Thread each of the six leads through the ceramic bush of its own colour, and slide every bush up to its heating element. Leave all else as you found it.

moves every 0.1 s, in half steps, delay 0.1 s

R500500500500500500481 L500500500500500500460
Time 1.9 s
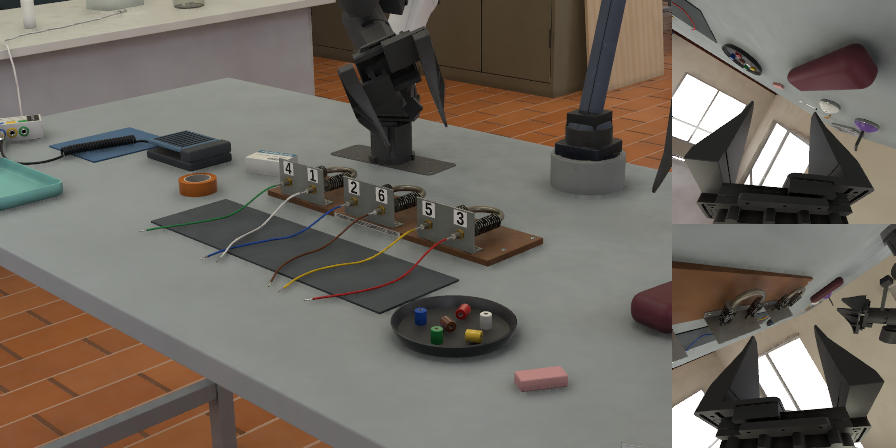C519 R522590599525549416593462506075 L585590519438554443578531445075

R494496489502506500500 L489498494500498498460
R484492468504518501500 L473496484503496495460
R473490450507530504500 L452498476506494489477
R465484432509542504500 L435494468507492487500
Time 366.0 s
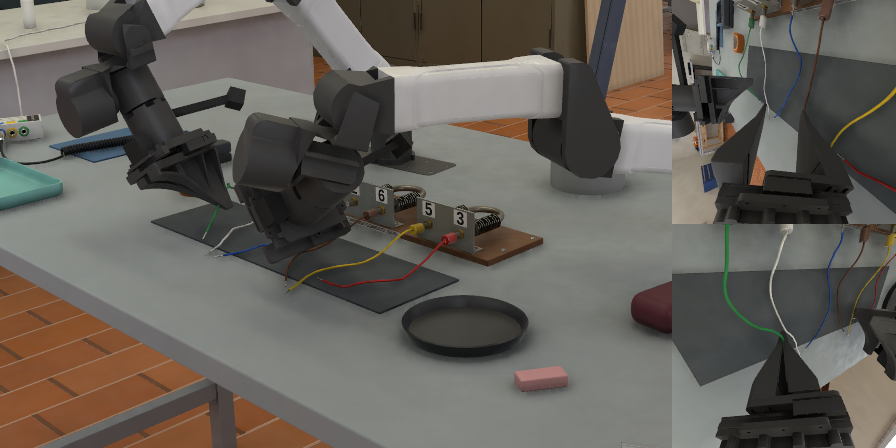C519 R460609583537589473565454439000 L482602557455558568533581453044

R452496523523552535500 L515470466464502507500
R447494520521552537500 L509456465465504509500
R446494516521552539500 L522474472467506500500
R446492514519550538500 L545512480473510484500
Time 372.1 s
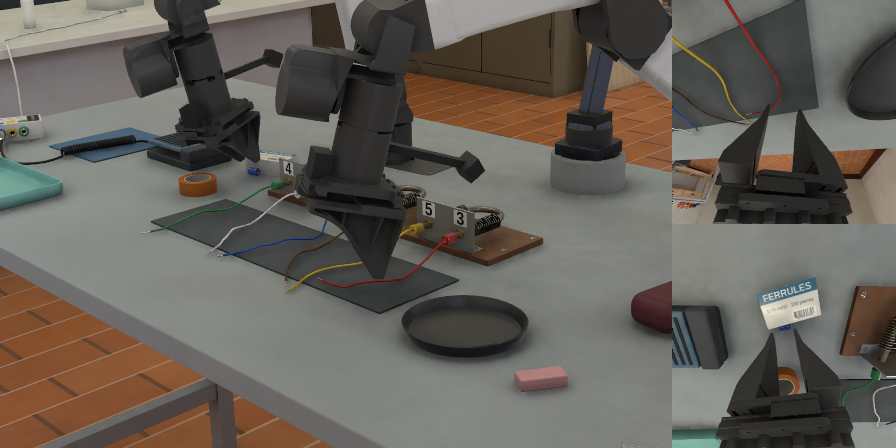C519 R462611644513598517580499440026 L502608529470595492524499403022

R502534511504498501500 L486566507498474498500
R500534510 L493570507
R498532510 L496568507
R496528507 L499560506
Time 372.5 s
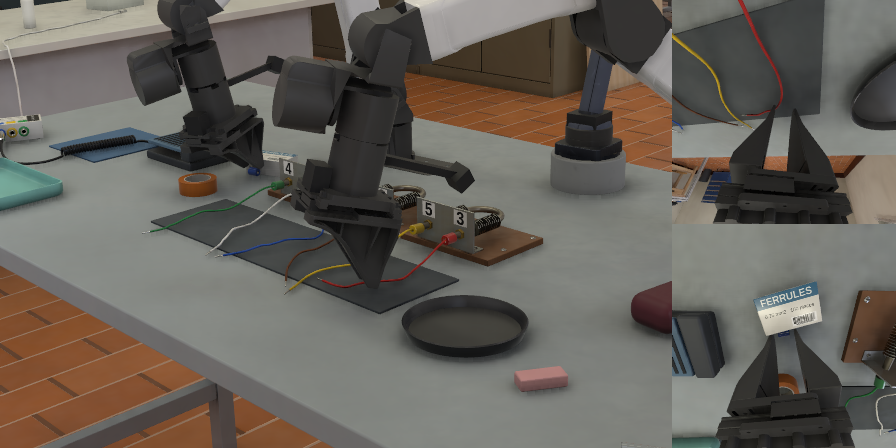C519 R463614645514598517580499440026 L501613530471595489533500406022

R496526507 L497552504
R496522507
L497548504
hold
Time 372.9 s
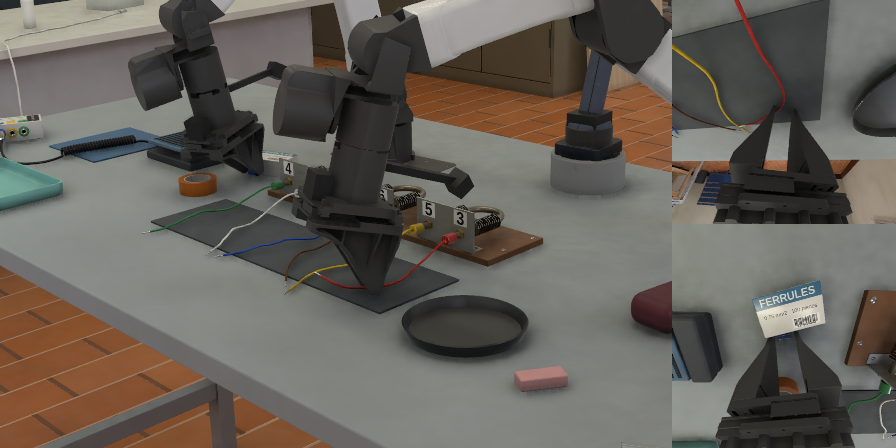C519 R463615645513598517580500440026 L501614530471595489534499406022

hold
R497506504500500500484 L497548504500498498478
R496500499500500502500
R496498497498500502500
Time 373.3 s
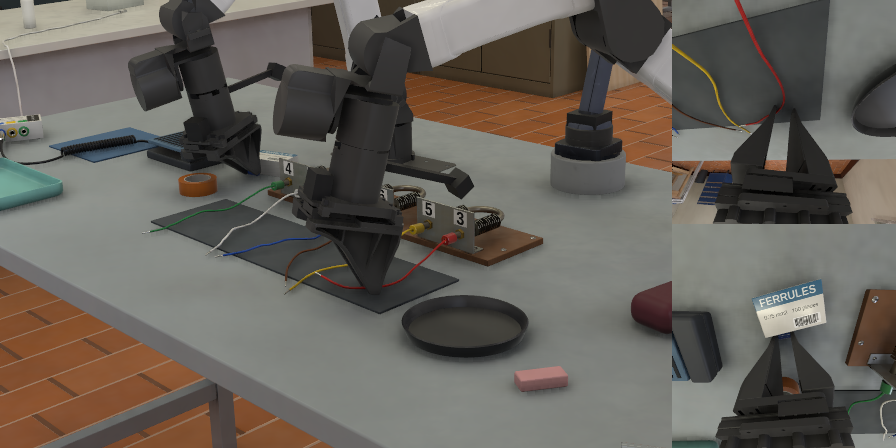C519 R462615645513598517580500440015 L501614529471595489534499406001

hold
hold
R496500499498500502494
R496500499500500502504
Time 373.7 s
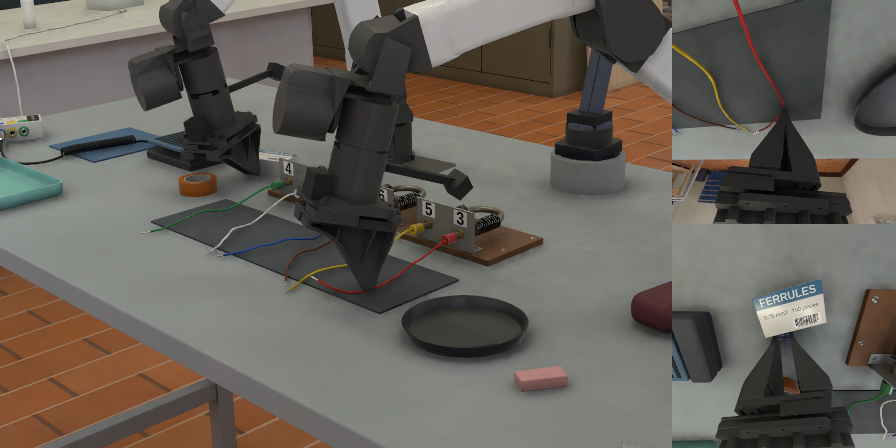C519 R462615645513598517580500440015 L501614529470595489534499406000

hold
hold
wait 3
R493484496497502504500 L502530500505488495500
R489468494497502505500 L503516495511476496500
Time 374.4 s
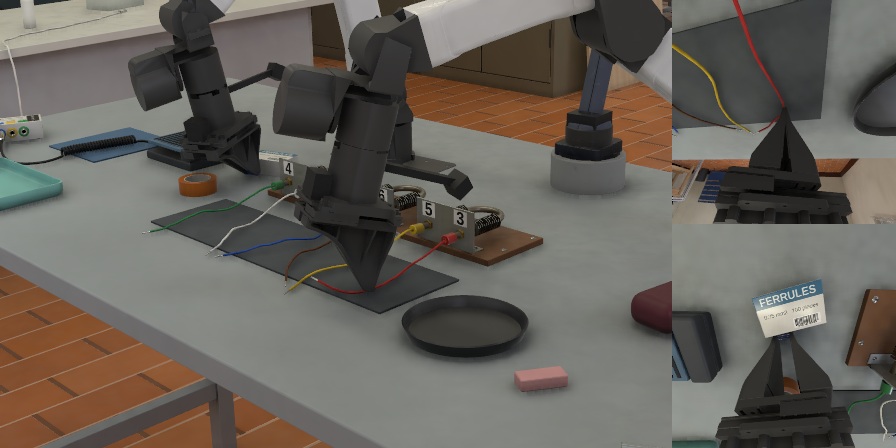C519 R462615645513598517580500440015 L501614529470595489534499406000

R486454487 L502508492515464499500
R485444483495502505500 L497500493518454502500
R488440477 L495482493521448506500
R497444475495504503500 L493468493522442513500
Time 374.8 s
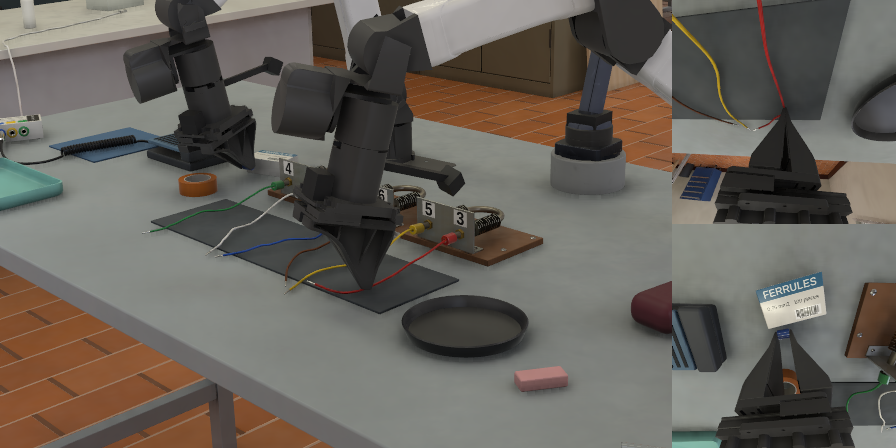C519 R460611643510598516580501440015 L500612528470595489548505412000

R506456479 L489468494522440515500
R509466484 L484468497521440518500
L484468497519440518500
L487468493519438518500
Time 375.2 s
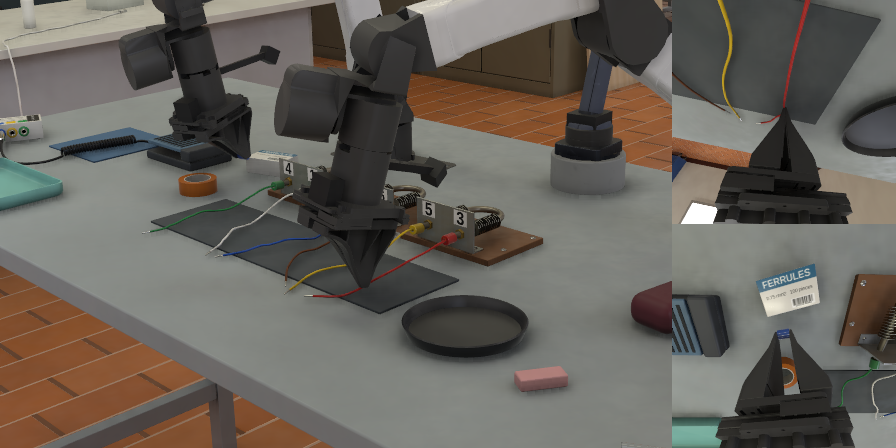C519 R460608641511598516580501440015 L500612529471595490568513428000

L484462491518438520500
L482460490518438522500
L482460490518438522500
L479462492518438522500
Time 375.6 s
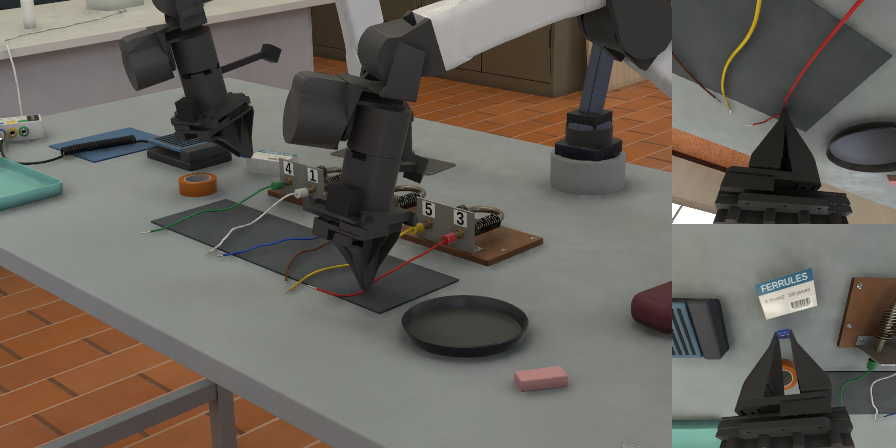C519 R461608641512598516580500440015 L501613528471595489584519449000

L479462492520438522500
L479464492520438522500
L480462490520438522500
L480460490518438522500
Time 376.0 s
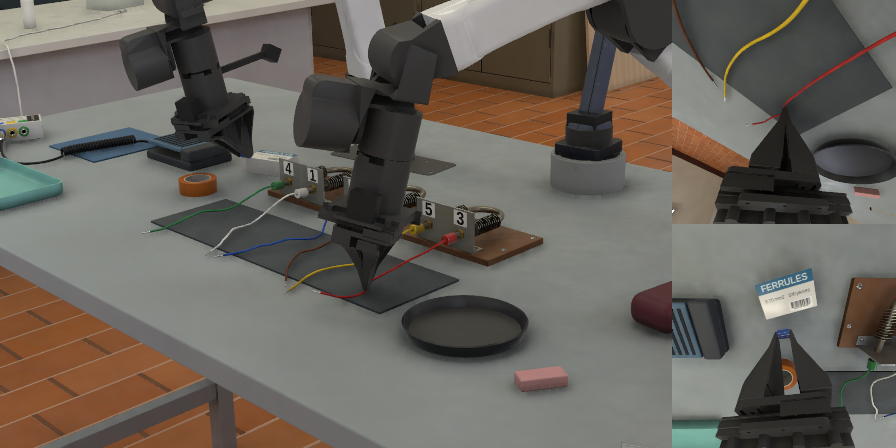C519 R461608641512598516580500440015 L501613529472595490593525473000

L478460487518436522500
L478458487518436522500
L478460485518436522500
L480460486518438522500
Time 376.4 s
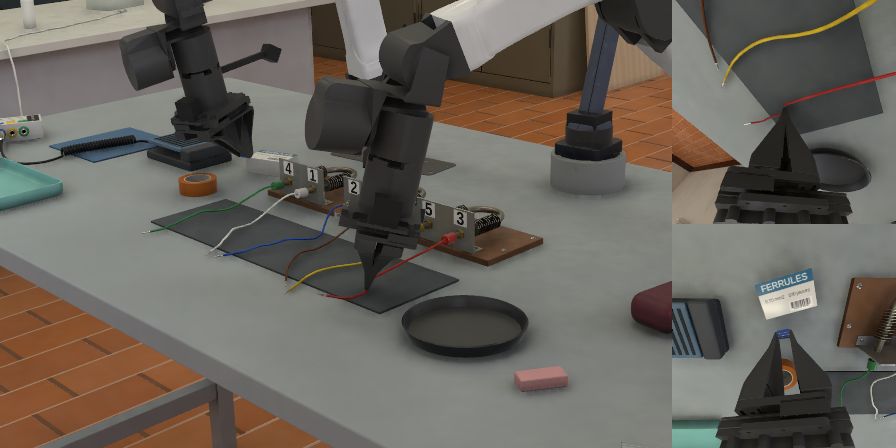C519 R461608641512598516580500440015 L501612529472595490596528500000

L479460483516442522500
L479460483512450521500
L477460483508462520500
L479464483
